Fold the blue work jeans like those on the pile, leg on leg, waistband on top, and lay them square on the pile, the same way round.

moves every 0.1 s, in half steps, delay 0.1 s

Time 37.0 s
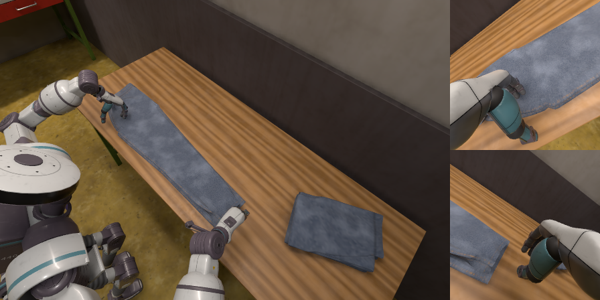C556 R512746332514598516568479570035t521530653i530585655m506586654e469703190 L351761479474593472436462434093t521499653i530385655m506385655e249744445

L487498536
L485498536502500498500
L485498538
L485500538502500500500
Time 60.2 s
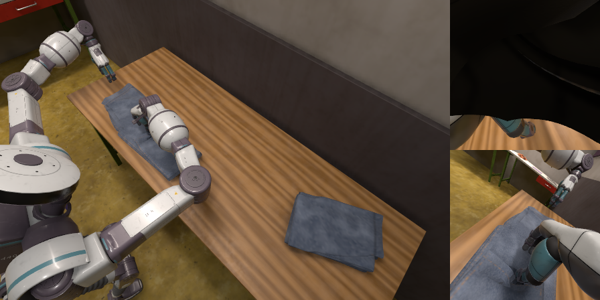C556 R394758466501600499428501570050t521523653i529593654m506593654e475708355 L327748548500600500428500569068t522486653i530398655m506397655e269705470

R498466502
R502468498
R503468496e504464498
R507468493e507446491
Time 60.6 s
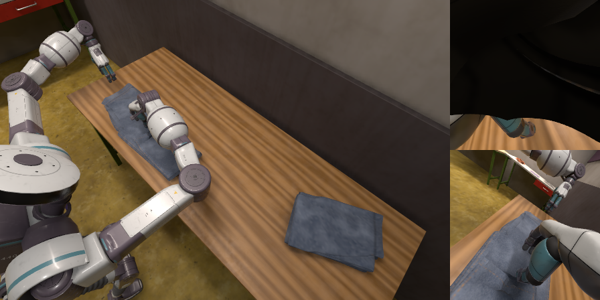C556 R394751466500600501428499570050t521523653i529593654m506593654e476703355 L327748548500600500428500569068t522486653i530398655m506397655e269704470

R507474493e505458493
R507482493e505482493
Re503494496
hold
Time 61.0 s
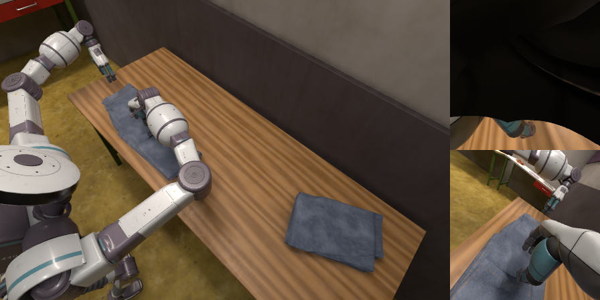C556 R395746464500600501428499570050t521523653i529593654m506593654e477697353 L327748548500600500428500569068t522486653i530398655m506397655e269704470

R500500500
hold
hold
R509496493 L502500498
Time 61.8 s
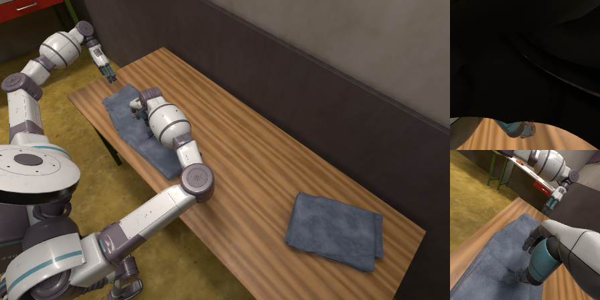C556 R399744461500600501428499570050t521523653i529593654m506593654e480696349 L328749547500600500428500569068t522486653i530398655m506397655e269705469

R555478444e539492443 L511506489
R563478439e543492430 L513508488498500498500
R568480435e541494428 L512508486
R570484434e540498422 L512508486
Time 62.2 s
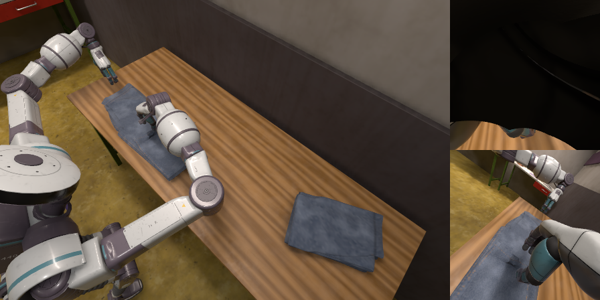C556 R412739448500600501428499570050t521523653i529593654m506593654e491695332 L331750544500600499428501569068t522486653i530398655m506397655e267707468

R570488434e536502423 L512508486
R570496434498500502500e534512421 L512510486
R570500432501500504500e533522415 L513512488
R572502434502500504500e531522409 L513510488
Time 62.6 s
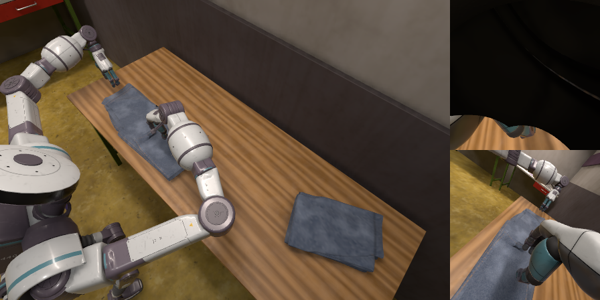C556 R426737435499600502428498570050t521523653i529593654m506593654e497696318 L333752541501600499428501569068t522486653i530398655m506397655e266708468

R574502434502498504500e525522412 L511510489498500498500
R572502432502498504500e521524413 L511510489
R572504434502500504500e517526411 L509512491
R572504434503500506500e511524416 L509512491
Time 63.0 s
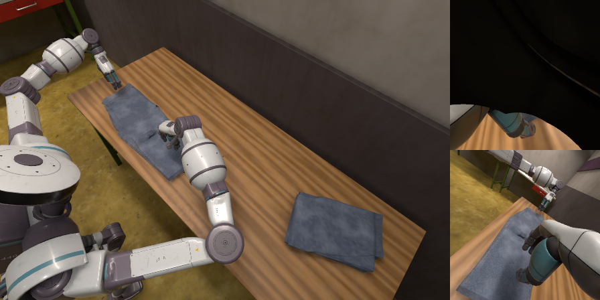C556 R441737420496600505428494569050t521523653i529593654m506593654e503702298 L336754539501600498428502569068t522486653i530398655m506397655e265709467

R574504434501500506500e509522412 L511514491500500498500
R574506434501500504500e505522417 L509516489498500498500
R574504436502500504500e501522417 L509514491498500498500
R574506434502500504500e498520420 L509514493
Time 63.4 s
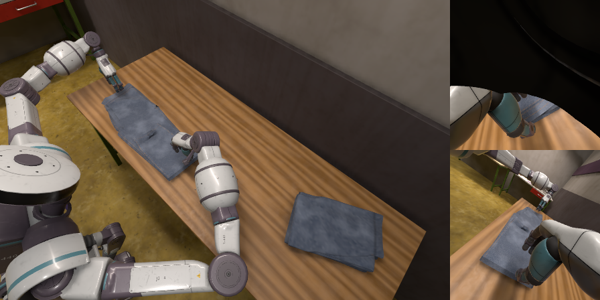C556 R457738406493599507428490569050t521523653i529593654m506593654e505707279 L338757537502600498428503569068t522486653i530398655m506397655e264710467

R572508434502500504500e494518426 L509516491500500498500
R569510439502500504500e493516430 L509516491
R565510443502500504500e492514439 L507516493498500498500
R556508452502500504500e492512451 L505512495
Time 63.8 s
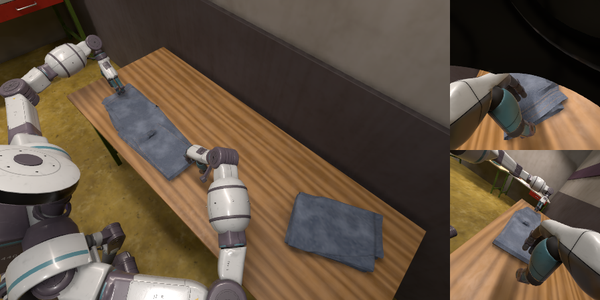C556 R474740390489599511429484568050t521523653i529593654m506593654e503712258 L340761534503600497428504569068t522486653i530398655m506397655e264711466

R545508462e493510463 L504510498
R533508472500500502500e495506474 L504508498
R524504481 L502506498
R513502490 L502502500
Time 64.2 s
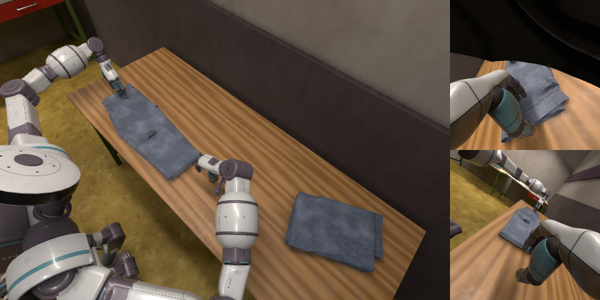C556 R483741383487598513429482568050t521523653i529593654m506593654e502714252 L341763534503600496428505569068t522486653i530398655m506397655e264711466

hold
hold
hold
L498508500
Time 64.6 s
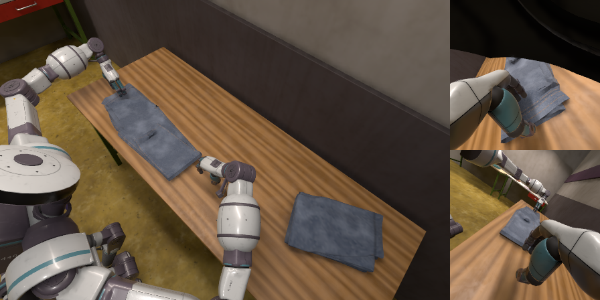C556 R484742382487598513429482568050t521523653i529593654m506593654e502714251 L341763534503600496428505569068t522486653i530398655m506397655e264711466

L498514502
L498520502
L498520502
L496520502
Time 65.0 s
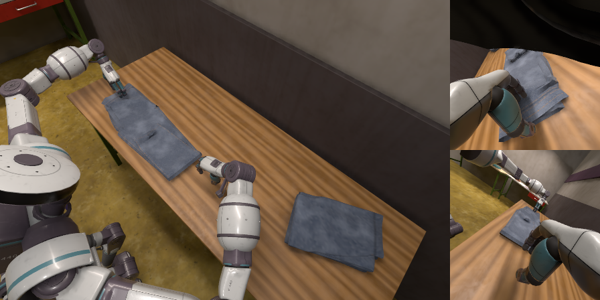C556 R484742382487598512429482568050t521523653i529593654m506593654e502714251 L341766534503600496428505569068t522486653i530398655m506397655e264711466

L498516502
hold
L500502500
hold
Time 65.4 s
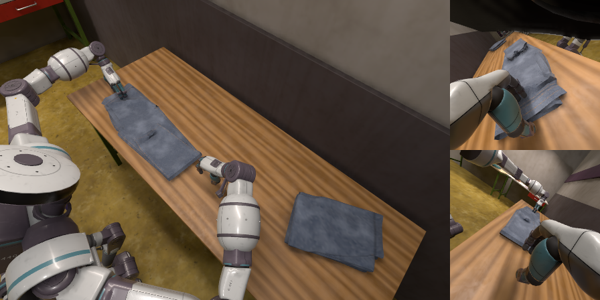C556 R484742382487598512429482568050t521523653i529593654m506593654e502714251 L340769534503600496428505569068t522486653i530398655m506397655e264711466

hold
L500504500
L500506500
hold
R500500500
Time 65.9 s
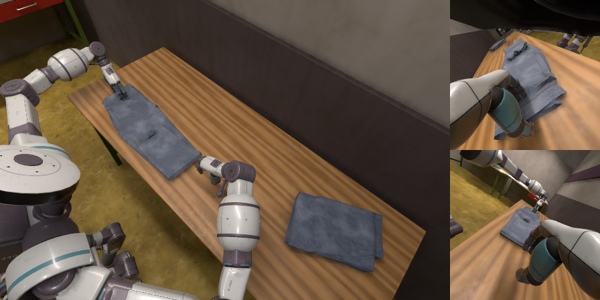C556 R484742382487598513429482568050t521523653i529593654m506593654e502714251 L340769534503600496428505569068t522486653i530398655m506397654e264711466

Lm500501500
hold
R500500500 L500504500
L500508500
L498510502
L498510502m499500500
Lt499500500
hold
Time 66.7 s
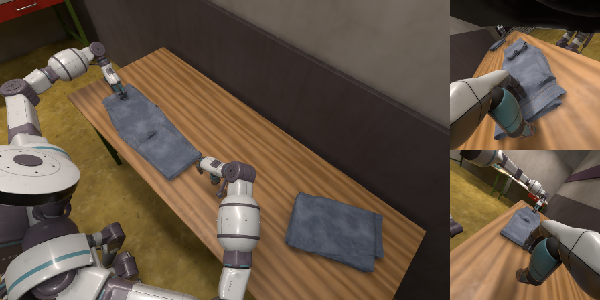C556 R484741382487598513429482568050t521523653i529593654m506593654e502714251 L340770534503600497428504569068t522486653i530398655m505397654e264711466

hold
L502510500t500497500i500504500m500504500
L504510498t500495500i500505500m500505500
L503510496i500505500m500505500
L503510496i500505500m500505500
L504510498t500495500i500505500m500505500
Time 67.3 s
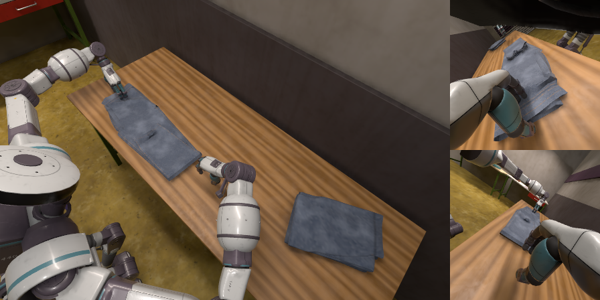C556 R484741382487598513429482568050t521523653i529593654m506593654e502714251 L341770533503600497428504569064t521486653i530401655m506401654e264711466

L504510498t500495500i500505500m500505500
L503510496t500495500i500505500m500505500
L503510496t500495500i500505500m500505500
L503510496t500495500i500505500m500505500
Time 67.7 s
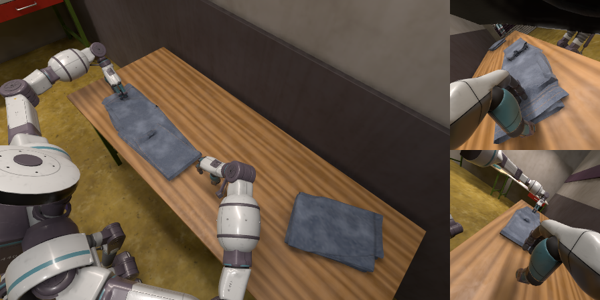C556 R484741382487598513429482568050t521523653i529593654m506593654e502714251 L342770533503600497428505569058t521484653i530406655m506406654e263712466

L504510498t500494500i500505500m500505500
L504510498i500505500m500505500
L503510496t500494500i500505500m500505500
L503510496t500494500i500505500m500505500
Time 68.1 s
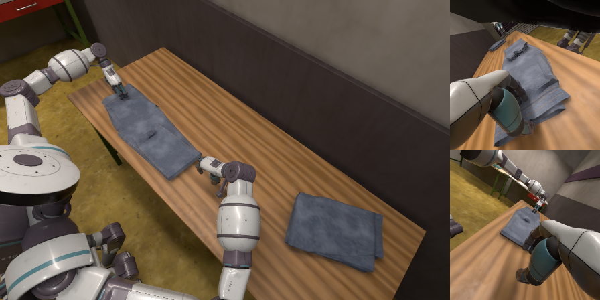C556 R484741382487598513429482568050t521523653i529593654m506593654e502714251 L343769532503600497428505570051t521482653i530411655m506411655e263712466

L504510498t500494500i500505500m500505500
L504510498t500493500i500505500m500505500
L503510496t500493500i500506500m500505500
L503510496t500493500i500506500m500505500
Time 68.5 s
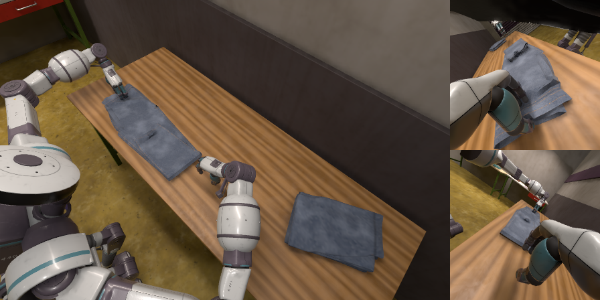C556 R484741382487598513429482568050t521523653i529593654m506593654e502714251 L344769531503600496428505569043t521479654i530416655m506416655e263712466

L504510498t501492500i500506500m500505500
L504512498t501492500i500506500m500505500
L504512498t500491500i500507500m500506500
L502512498t500491499i500507499m500506499
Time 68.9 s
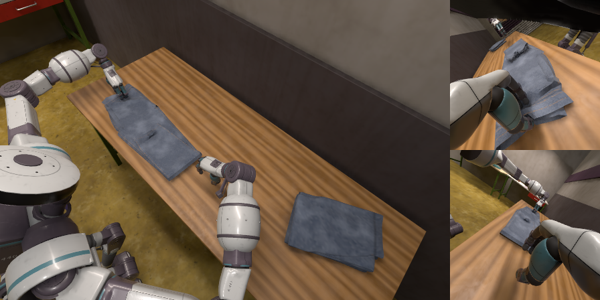C556 R484741382487598513429482568050t521523653i529593654m506593654e502714251 L345769530504600496428505569031t521474654i530423655m506422655e263712465

L502512500t500491499i500507499m500506499
L500512500t500491499i500501499m500506500
Lt500497500
Lt501492498i500505499m500502499
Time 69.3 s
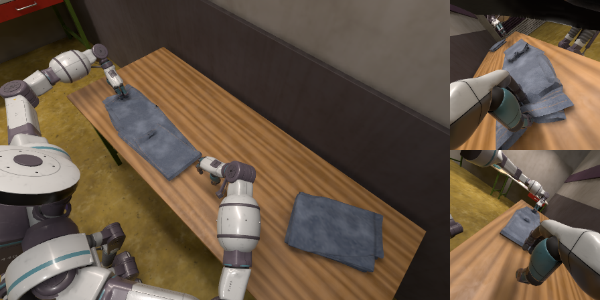C556 R484741382487598513429482568050t521523653i529593654m506593654e502714251 L346769529504600496428505569020t521467654i530427654m506427655e263712465

Lt502480495i500513497m500506497
Lt503470490i500520493m501509495
Lt503469490i499520492m501511496
Lt503475491i499518493
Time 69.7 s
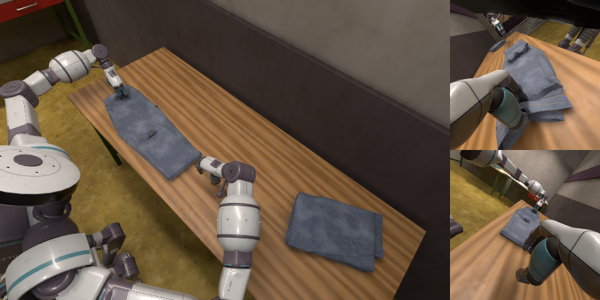C556 R484741382487598513429482568050t521523653i529593654m506593654e502714251 L346769529504600496428505569006t522458652i530432653m506430653e263712465

Li499517493m500508497
Lt503475491i500518493m500509497
Lt503474490i500519492
L496510502m501510496
L498502502t503473490
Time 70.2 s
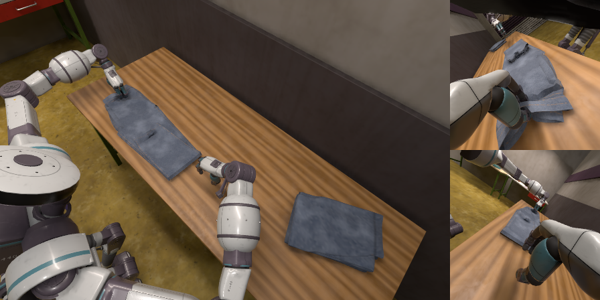C556 R484741382487598513429482568050t521523653i529593654m506593654e502714251 L346769529504600496428505570005t522457652i531433654m506431653e263712465

L500492500i497519492m500510496
L503476496
L507464491502500502500
L511458489502500504500t503472489i500521491m501510496e498490500
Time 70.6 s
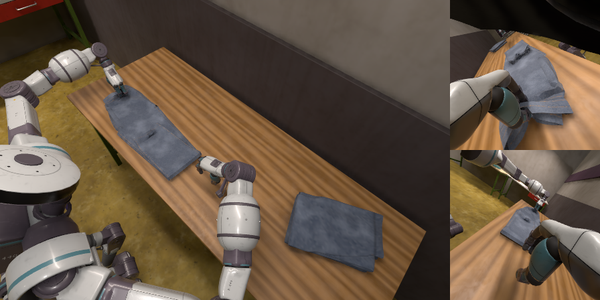C556 R484741382487598512429482568050t521523653i529593654m506593654e502714251 L347765528503600497428505569004t521457652i528433654m505433653e262713465

L512458486
L516460484502500502500
L518460484502500502500t504471489
L518462482502500502500
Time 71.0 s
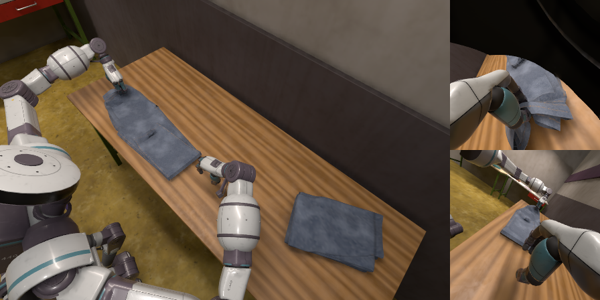C556 R484741382487598512429482568050t521523653i529593654m506593654e502714251 L350756525502600499428502569004t521458652i527433654m506434654e262712465

L518466482
L516472484500500502500
L515480488500500502500
L507490493
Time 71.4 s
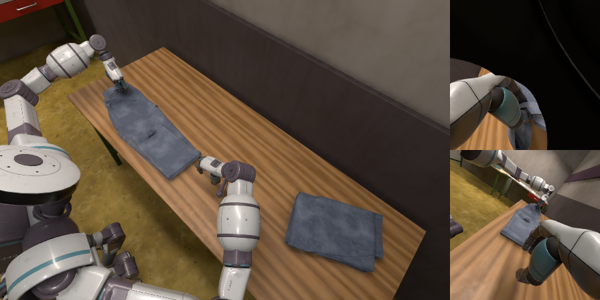C556 R484741382487598512429482568050t521523653i529593654m506593654e502714251 L354750522500600500428500569003t521458652i527434654m506434654e263711465

hold
L500500500
hold
L502498500
L503492496
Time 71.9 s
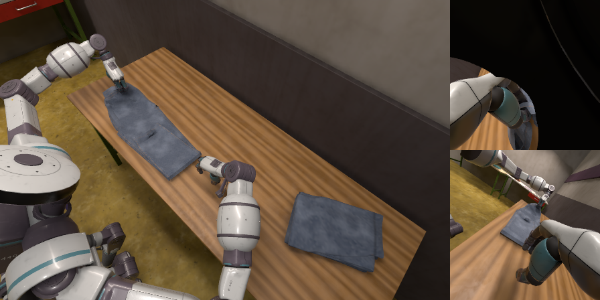C556 R484741382487598512429482568050t521523653i529593654m506593654e502714251 L354749521500600500428500569003t521458652i527434654m506434654e263711465

R502500498 L507486491
L513480488502500502500
R504500498 L518474484
R506502497 L521468479
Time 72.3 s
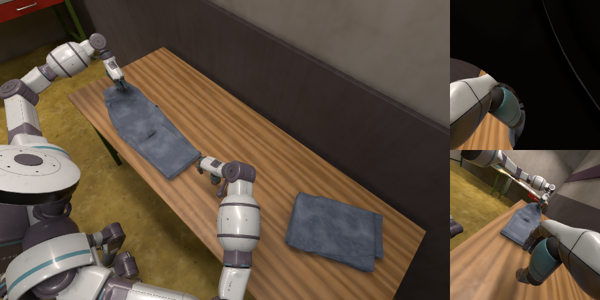C556 R484741382487598512429482568050t521523653i529593654m506593654e502714251 L355747520500600500428500569003t521458652i527434654m506434654e263711466

R505502495500500502500 L525464477502500502500
R503500496 L531460472
R505502495 L534458467500500502500
R507502495502500500500 L537456461500500502500
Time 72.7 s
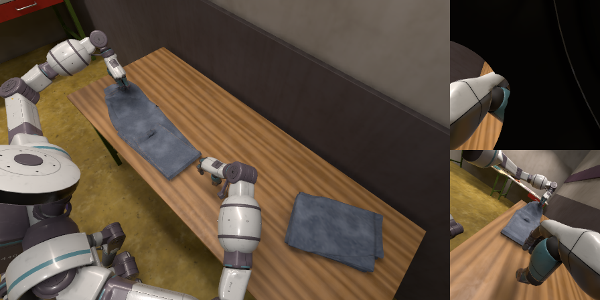C556 R485742381486598513429481568050t521523653i529593654m506593654e502715250 L362738514498600502428498569003t521458652i527434654m506434653e265708467

R507502495 L541454458502500502500
R507500495 L547456456502500504500
R507500495500500502500 L548458453502500504500m500509496
R509502495 L550460451504500503500
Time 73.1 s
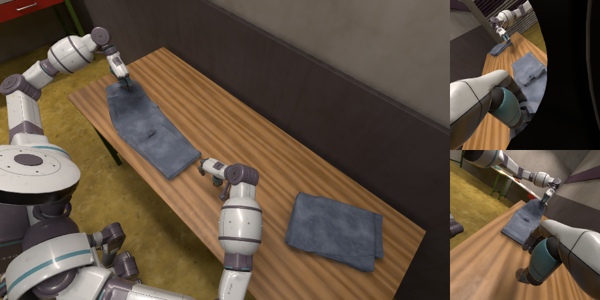C556 R487742380486598513429481568050t521523653i529593654m506593654e501715249 L370730506496600503428495569003t521458652i527434654m506434653e268705469

R507502495 L552462449504500503500i501521491
R507500493502500500500 L554464447502500504500t504470489
R507500493 L554464447502500504500
R507502493500500502500 L556466446504500503500
